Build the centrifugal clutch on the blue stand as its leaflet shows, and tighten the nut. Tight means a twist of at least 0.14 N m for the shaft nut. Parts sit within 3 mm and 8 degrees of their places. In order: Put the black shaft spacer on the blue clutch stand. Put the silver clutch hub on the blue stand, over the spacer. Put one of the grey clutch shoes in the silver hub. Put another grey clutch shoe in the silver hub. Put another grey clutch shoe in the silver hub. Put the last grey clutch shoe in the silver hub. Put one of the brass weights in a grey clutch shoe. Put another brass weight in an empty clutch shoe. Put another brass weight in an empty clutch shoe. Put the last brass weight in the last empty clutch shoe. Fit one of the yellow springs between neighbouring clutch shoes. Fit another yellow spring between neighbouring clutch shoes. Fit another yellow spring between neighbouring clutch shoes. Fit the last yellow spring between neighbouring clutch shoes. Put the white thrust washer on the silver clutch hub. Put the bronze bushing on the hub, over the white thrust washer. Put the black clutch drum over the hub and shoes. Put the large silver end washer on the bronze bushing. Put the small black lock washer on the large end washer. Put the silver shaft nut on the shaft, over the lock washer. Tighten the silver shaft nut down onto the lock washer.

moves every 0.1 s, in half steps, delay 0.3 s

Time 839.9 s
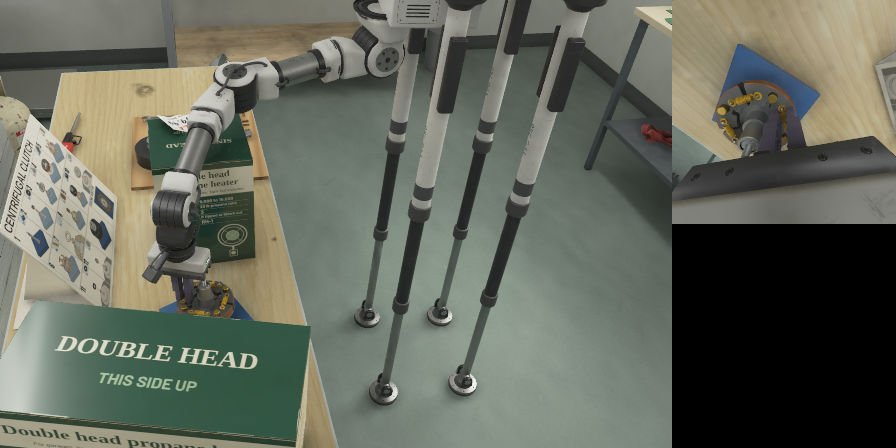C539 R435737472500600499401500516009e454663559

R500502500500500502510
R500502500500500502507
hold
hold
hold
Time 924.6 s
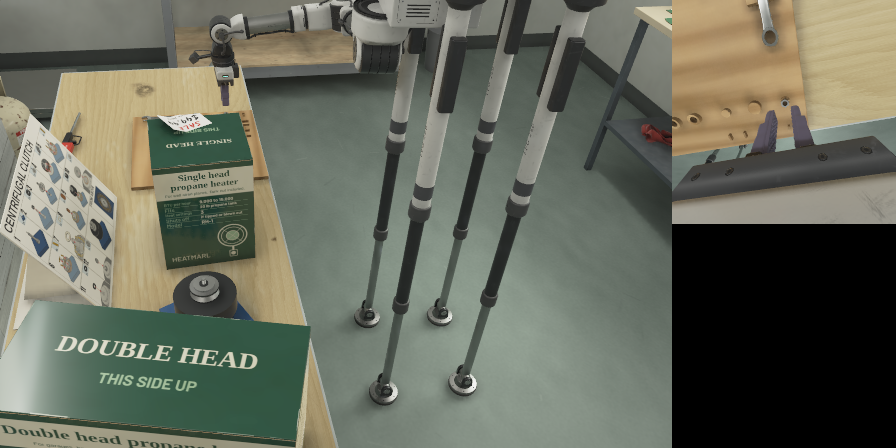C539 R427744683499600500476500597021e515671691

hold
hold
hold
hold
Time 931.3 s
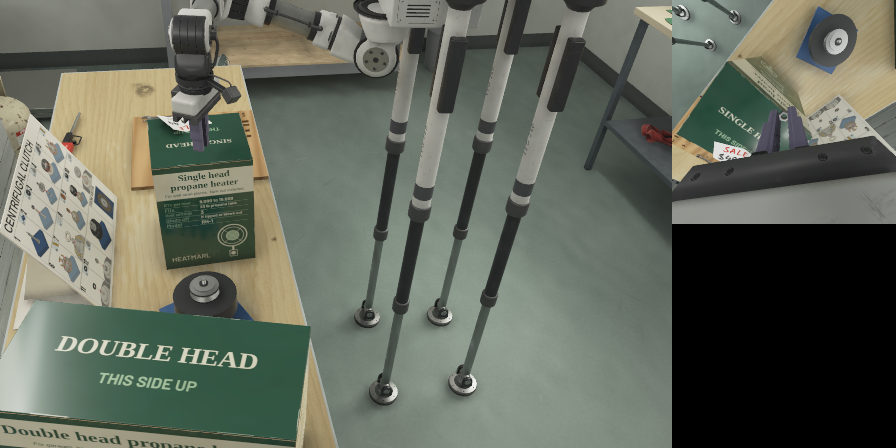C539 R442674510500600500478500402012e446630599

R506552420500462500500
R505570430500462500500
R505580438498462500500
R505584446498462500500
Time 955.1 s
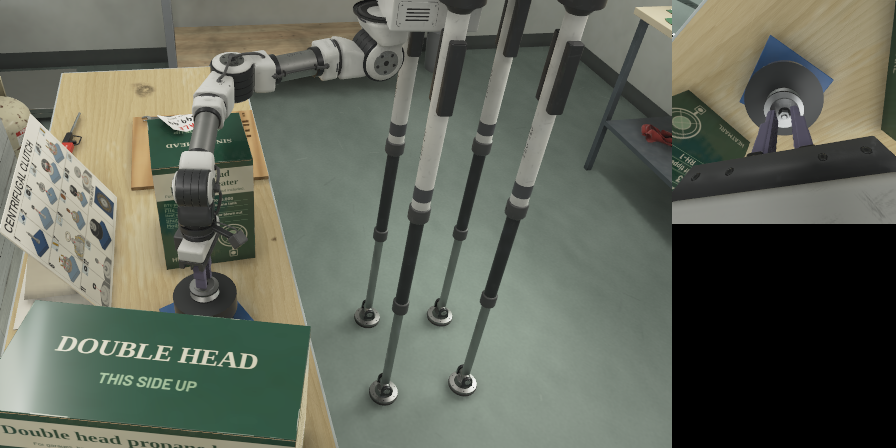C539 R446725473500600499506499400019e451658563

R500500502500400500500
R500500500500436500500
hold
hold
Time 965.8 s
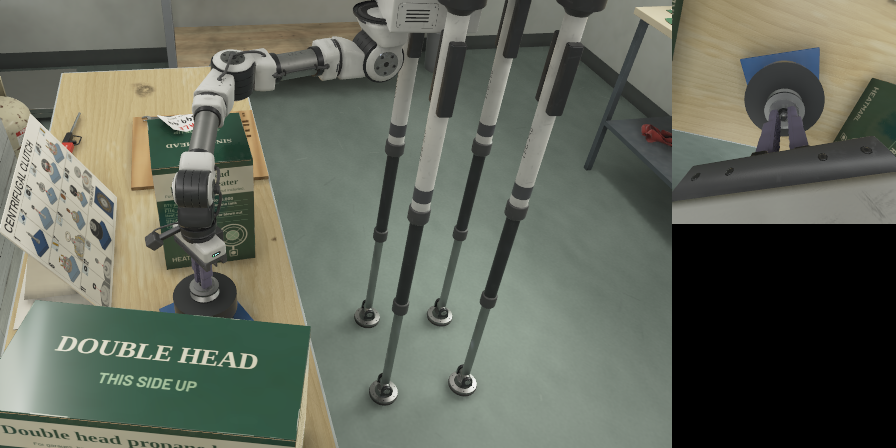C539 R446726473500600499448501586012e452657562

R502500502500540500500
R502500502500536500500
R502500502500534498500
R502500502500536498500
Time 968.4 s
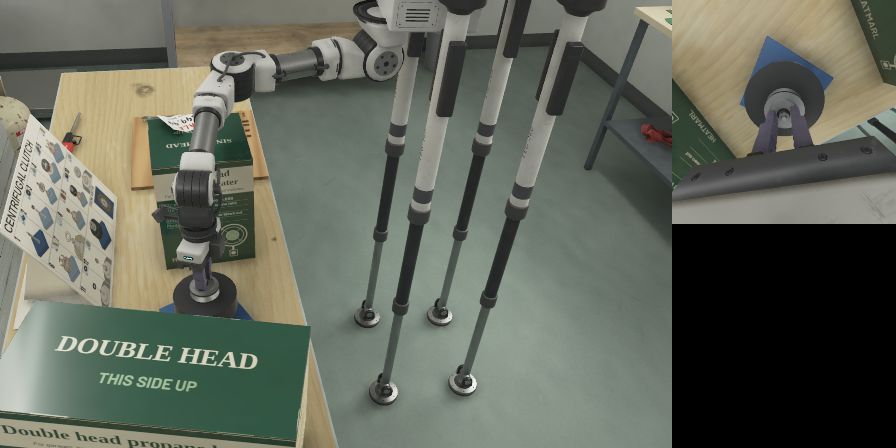C539 R446726473500600499502501600019e451658563

R500500500500468500500
hold
R500500500500500500481
hold
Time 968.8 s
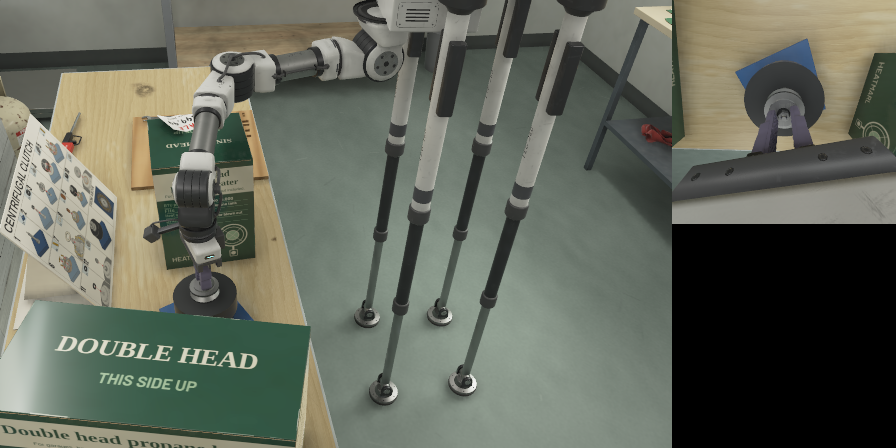C539 R446726473500600499447501585019e451658563

hold
hold
hold
hold
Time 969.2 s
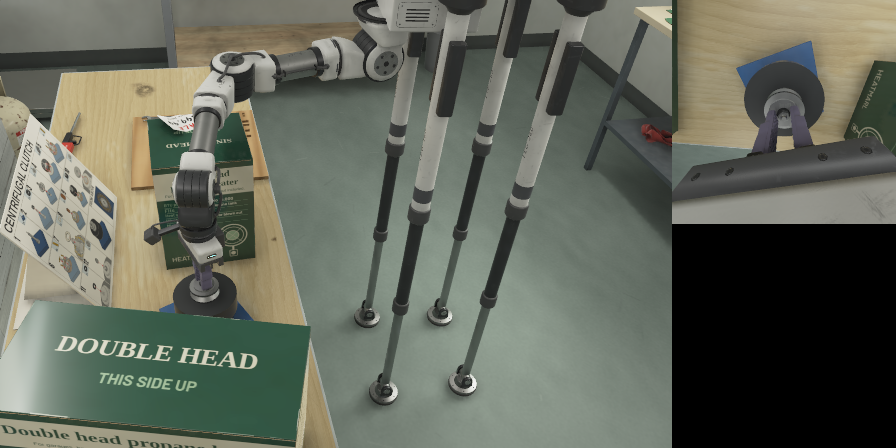C539 R446725473500600499446501584012e451658563

R500500500500522500500
R500500500500542500500
R500500500500550500500
R500500500500552500500
R500500500500552500500
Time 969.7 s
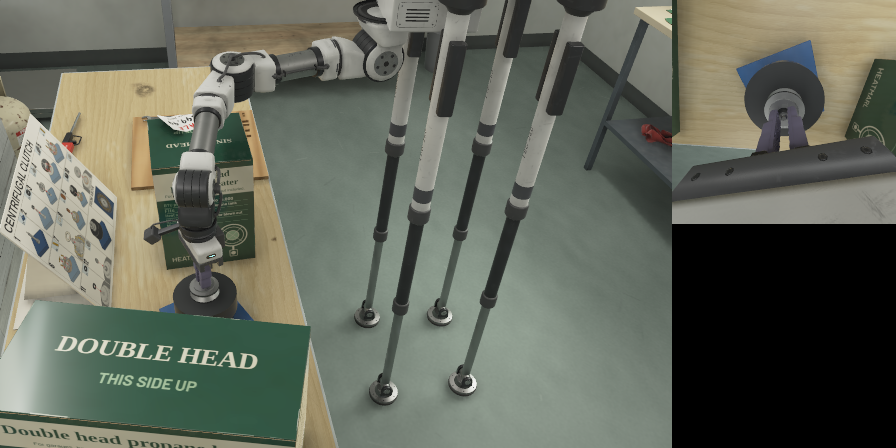C539 R446725473500600499456501590012e451658563

R500500500500550500500
R500500500500550500500
R500500500500548500500
R500500500500532500500
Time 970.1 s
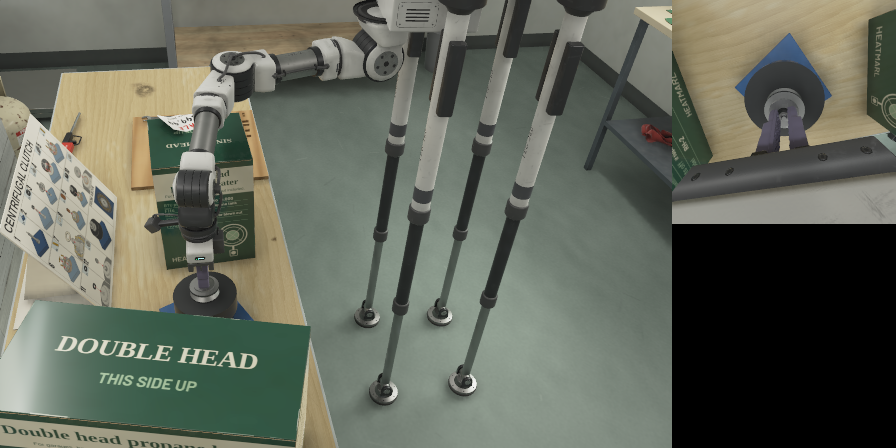C539 R446725473500600499491501600012e451658563

hold
hold
R500500500500502500510
R500500500500500500507
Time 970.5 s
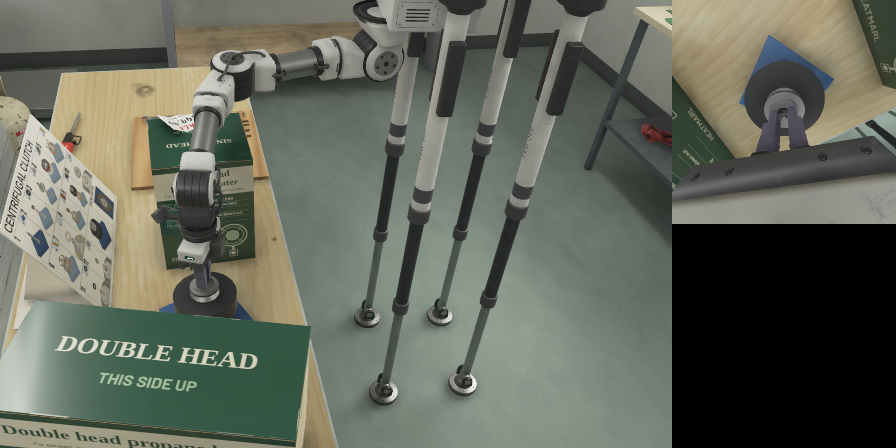C539 R446726473500600499518501598012e451657563

hold
hold
hold
hold
hold
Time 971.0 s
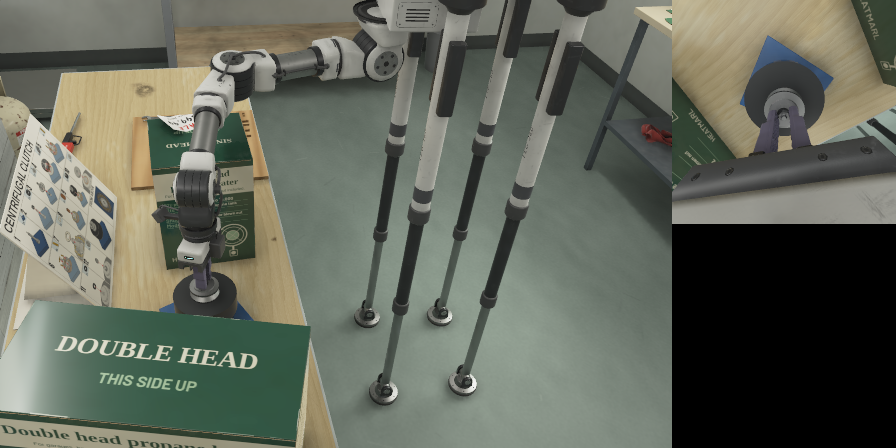C539 R446726473500600499518501598020e452657563

hold
R500492500
R500482500
R500466500
R500450500
R500432500
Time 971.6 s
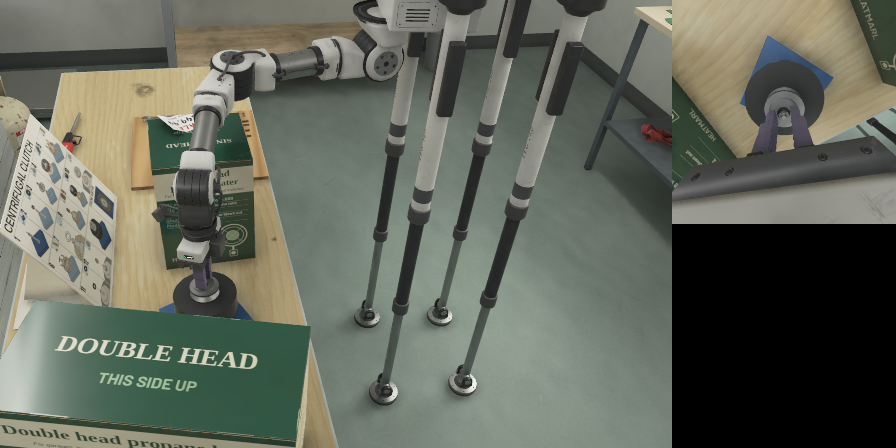C539 R446724473499600499518501598019e451656563

R500422500
R500424500
R500432500
R500444500
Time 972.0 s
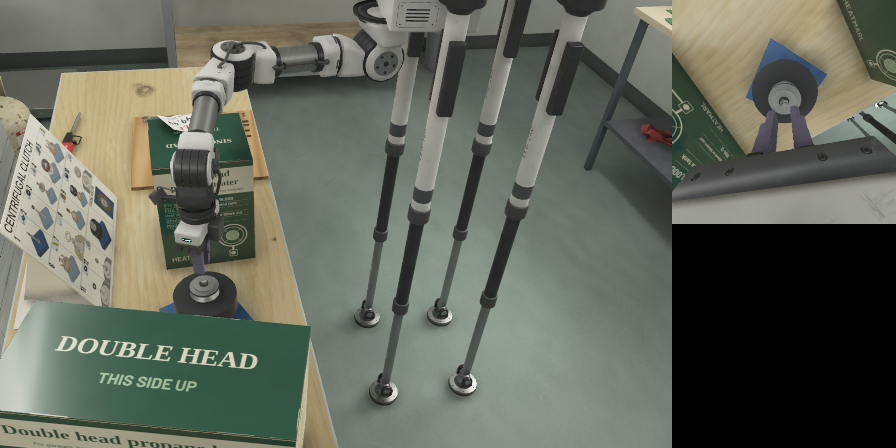C539 R446710473499600499518502598019e452650563

R500458500
R500472500
R500482500
hold
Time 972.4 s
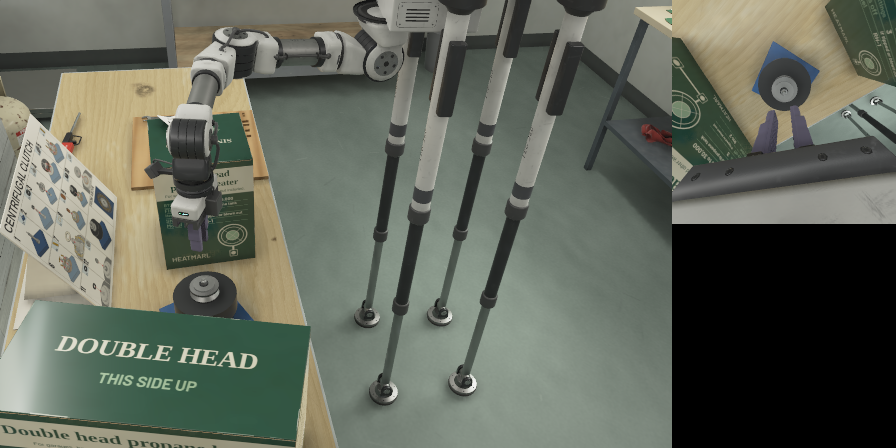C539 R446698473499600499518502598019e453643563

hold
hold
hold
hold
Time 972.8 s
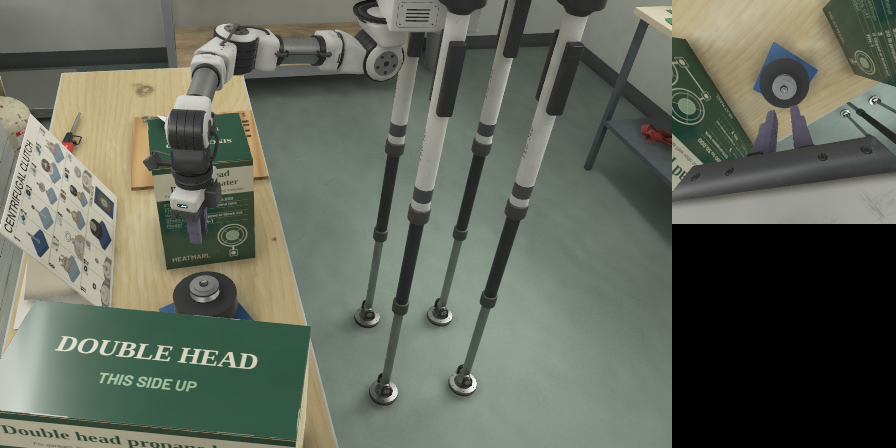C539 R446696473499600499518501598019e453642563

hold
hold
hold
hold
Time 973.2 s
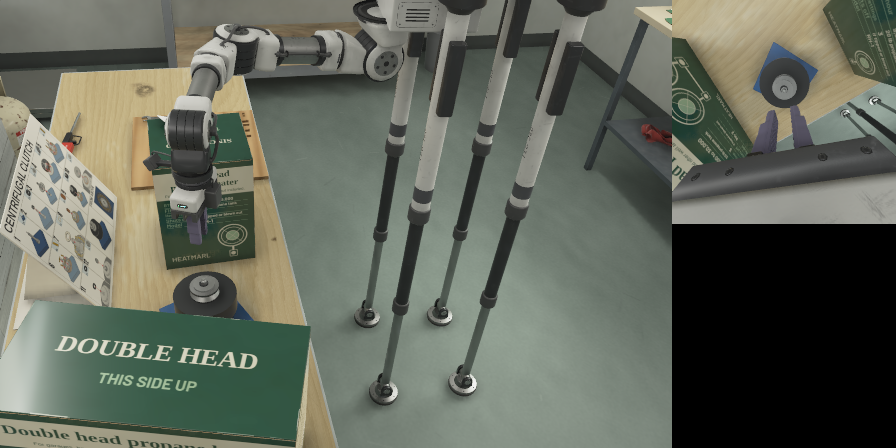C539 R446696473499600499518501598019e453642563

hold
hold
hold
hold
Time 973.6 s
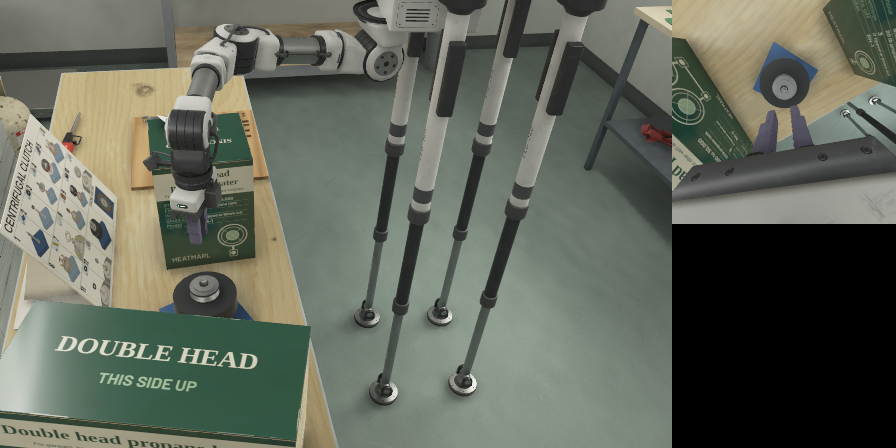C539 R446696473499600499518501598019e453642563

done
